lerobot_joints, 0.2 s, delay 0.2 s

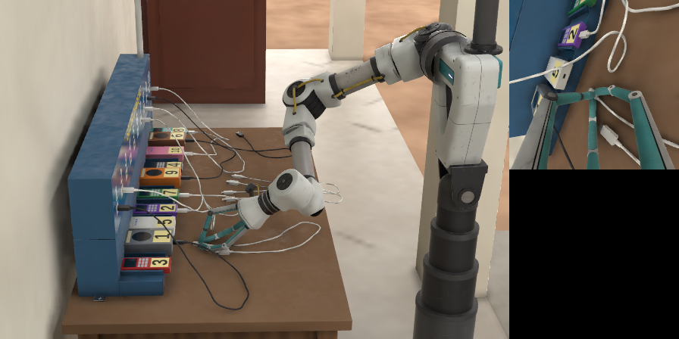R joints 65 22 -111 100 7 -88 -62, 649 -41 11, 77 -22 -60, -58 17 -80, 4, tips 0 -4 195, 10 1 197, -10 2 198. Torso joints 381. Base. Camera 664 1859 1052, -7 -91 -40, -100 8 0
{"j1.pos": 65.0, "j2.pos": 21.7, "j3.pos": -111.0, "j4.pos": 100.0, "j5.pos": 7.3, "j6.pos": -87.9, "j7.pos": -62.2, "grip.pos": 2, "thumb_x.pos": 0.0, "thumb_y.pos": -3.9, "thumb_z.pos": 195.4, "index_x.pos": 10.1, "index_y.pos": 1.4, "index_z.pos": 197.4, "middle_x.pos": -10.2, "middle_y.pos": 2.1, "middle_z.pos": 197.5, "t1.pos": 380.5, "forward.pos": 0.0, "left.pos": 0.0, "turn_left.pos": 0.0}

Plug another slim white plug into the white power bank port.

{"j1.pos": 70.8, "j2.pos": 29.2, "j3.pos": -112.5, "j4.pos": 108.1, "j5.pos": 6.4, "j6.pos": -79.7, "j7.pos": -68.3, "grip.pos": 2, "thumb_x.pos": 0.0, "thumb_y.pos": 2.1, "thumb_z.pos": 193.4, "index_x.pos": -9.9, "index_y.pos": -5.6, "index_z.pos": 189.4, "middle_x.pos": 9.8, "middle_y.pos": -5.0, "middle_z.pos": 189.5, "t1.pos": 380.8, "forward.pos": 0.0, "left.pos": -0.1, "turn_left.pos": 0.0}
